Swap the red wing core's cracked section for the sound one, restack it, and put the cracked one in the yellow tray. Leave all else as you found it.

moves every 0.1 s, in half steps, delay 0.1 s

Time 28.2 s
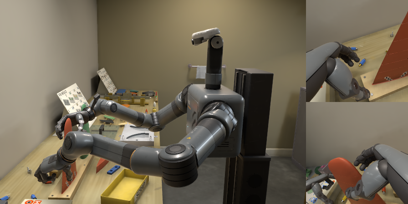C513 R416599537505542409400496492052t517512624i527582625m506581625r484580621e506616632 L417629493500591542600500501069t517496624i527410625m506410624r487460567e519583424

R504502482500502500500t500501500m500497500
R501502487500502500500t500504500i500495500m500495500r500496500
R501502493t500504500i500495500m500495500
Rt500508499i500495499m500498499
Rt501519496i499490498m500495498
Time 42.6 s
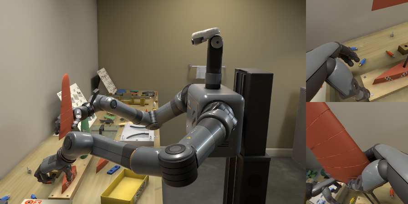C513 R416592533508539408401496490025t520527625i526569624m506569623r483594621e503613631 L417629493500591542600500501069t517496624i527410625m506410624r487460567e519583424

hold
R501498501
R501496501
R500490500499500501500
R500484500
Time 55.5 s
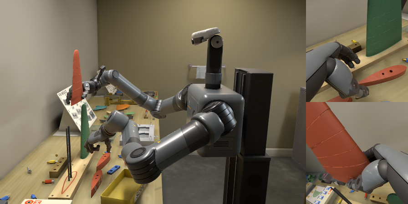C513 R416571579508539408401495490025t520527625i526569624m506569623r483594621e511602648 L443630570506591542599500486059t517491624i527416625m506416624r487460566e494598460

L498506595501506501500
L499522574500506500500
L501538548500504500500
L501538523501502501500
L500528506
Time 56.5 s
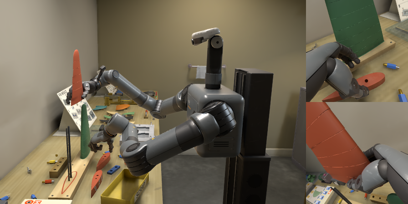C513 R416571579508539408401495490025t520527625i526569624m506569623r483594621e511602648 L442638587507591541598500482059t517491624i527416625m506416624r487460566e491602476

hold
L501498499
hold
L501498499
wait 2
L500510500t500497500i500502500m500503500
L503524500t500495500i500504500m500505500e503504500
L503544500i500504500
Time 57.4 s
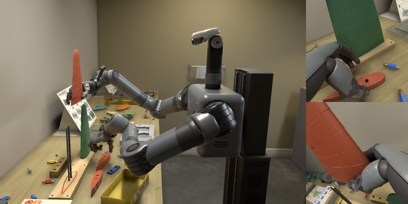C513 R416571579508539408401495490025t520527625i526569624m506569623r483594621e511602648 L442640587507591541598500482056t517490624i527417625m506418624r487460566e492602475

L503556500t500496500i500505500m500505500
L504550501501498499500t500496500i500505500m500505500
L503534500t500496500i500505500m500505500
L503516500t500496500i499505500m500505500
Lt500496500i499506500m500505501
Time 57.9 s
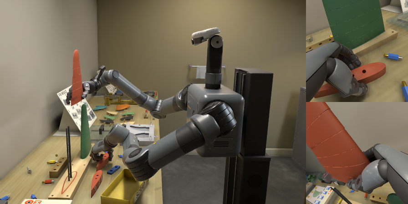C513 R416571579508539408401495490025t520527625i526569624m506569623r483594621e511602648 L443651587508590542599500483042t517483624i526425625m506426624r487460566e494607476

Lt500496500i499506500m500505500
Lt500496500i499506500m500505500
L500498500t500495500i499506500m500506500
Lt500495500i499506500m500505500
Lt500495499i500504499m500502499
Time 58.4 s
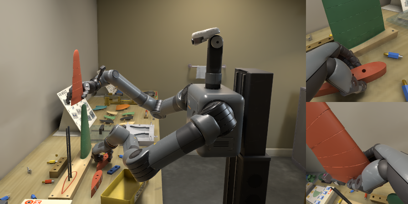C513 R416571579508539408401495490025t520527625i526569624m506569623r483594621e511602648 L443651587508590542599500483030t517479624i525433625m506433625r487460566e494607476

Lt501484496i499507497m500505497r500499498
Lt502475493i499511496m500510496r500500497
Lt503473492i499513496m500511496r500500497
Lt503473492i499515496m500513495r500500497
Lr500500497
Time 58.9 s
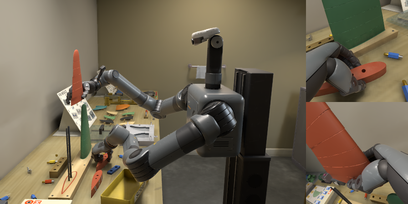C513 R416571579508539408401495490025t520527625i526569624m506569623r483594621e511602648 L443651587508590542599500483027t517477623i525433625m506433624r487460563e494607476

L500494500r500500497
L500484500r500500497
L501472499
L501450499r500499498e486474495
L501426496
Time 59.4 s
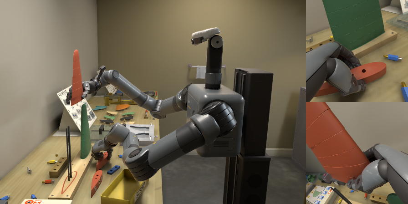C513 R416571579508539408401495490025t520527625i526569624m506569623r483594621e511602648 L443647587508590542599500483027t516477624i525434625m506434624r487459559e493605476

L498408484500498500500
L495400470500496500500r500499499
L493406449500496500500e489458459
L490416432500496500500
L487426418500494500500
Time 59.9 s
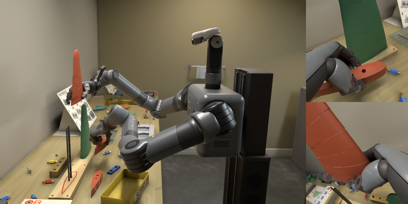C513 R416571579508539408401495490025t520527625i526569624m506569623r483594621e511602648 L442623579506590542599500486027t516477624i525434625m506434624r487458557e490595467

L488434411499494499500
L488438408499494499500
L487438410500494500500e521468434
L485440408e525464433
L485438408500496500500
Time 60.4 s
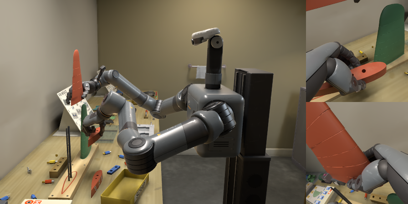C513 R416571579508539408401495490025t520527625i526569624m506569623r483594621e511602648 L438606555504590543600500491027t516477624i525434625m506434624r487458557e495587449

L485438408499494499500
L487438410499494499500
L487438410500494500500
L484438410500494500500
L471440417
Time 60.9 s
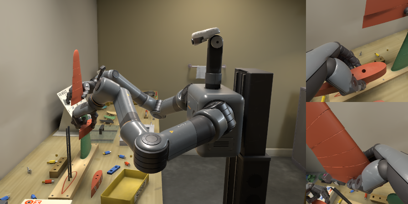C513 R416571579508539408401495490025t520527625i526569624m506569623r483594621e511602648 L434589531502590543600500497027t516477624i525434625m506434624r487458557e504579435

L455446429500496500500
L438462463500496500500
L429482493
L444496510
L466500512
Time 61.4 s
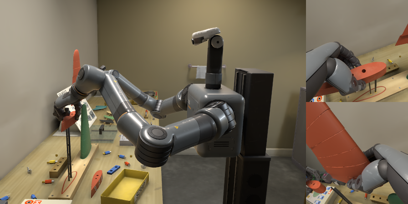C513 R416571579508539408401495490025t520527625i526569624m506569623r483594621e511602648 L419580519501590543600499499027t516477624i525434625m506434624r487458557e500575438

L487500507499498501500t504473492r500499499
hold
hold
hold
L499502507
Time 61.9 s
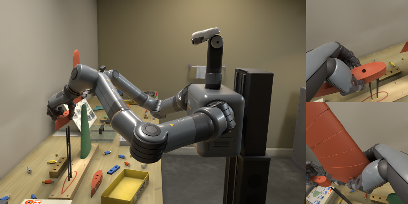C513 R416571579508539408401495490025t520527625i526569624m506569623r483594621e511602648 L417580521500591542600500500027t517477624i525434625m506434624r486457556e499575440

L499506516e494494506
L501510528
L499516535500498500500
L498518537
L498518528
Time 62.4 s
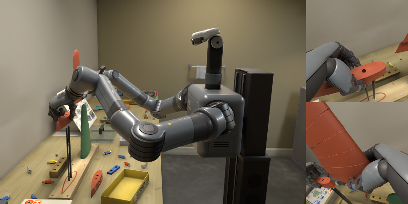C513 R416571579508539408401495490025t520527625i526569624m506569623r483594621e511602648 L416583527500591542600500500027t517477624i525434625m506434624r486457556e496575443

L500516517
L502518504
L503518500
L501514499
L500512500
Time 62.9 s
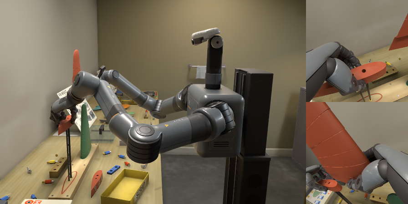C513 R416571579508539408401495490025t520527625i526569624m506569623r483594621e511602648 L416588530500591542600500501027t517477624i525434625m506434624r486457556e496577444

L501512501
L500510500
L500508500
hold
hold
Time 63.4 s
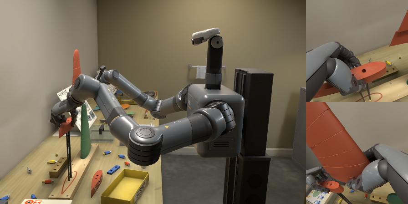C513 R416571579508539408401495490025t520527625i526569624m506569623r483594621e511602648 L416590530500591542600500501027t517477624i525434625m506434624r486457556e496578444

hold
L500508500
L500518500
L500530500
L500540500
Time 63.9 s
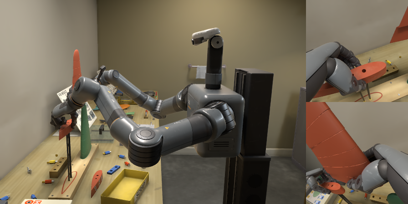C513 R416571579508539408401495490025t520527625i526569624m506569623r483594621e511602648 L416593530500591542600500501027t517477624i525434625m506434624r486457556e497580444

L500556500
L500572500
L500582500
L500584500e513530495
L500584500
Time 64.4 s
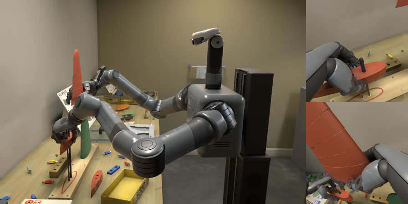C513 R416570579508539408401495490025t520527625i526569624m506569623r483594621e511602648 L416611530500591542600500500027t517477624i525434625m506434624r486457556e500588443

L500584500
L500586500
L499584501
L500584500
L500580500m500511496
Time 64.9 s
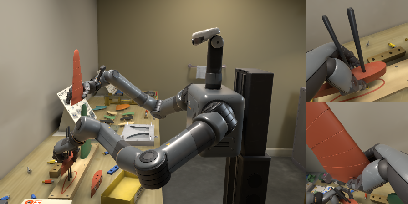C513 R416570579508539408401495490025t520527625i526569624m506569623r483594621e511602648 L416632530500591542600500500027t517477624i525434625m506434624r486457556e503597443

L499568501
L500552500
L500536500
L499524501
L499516501e499500501
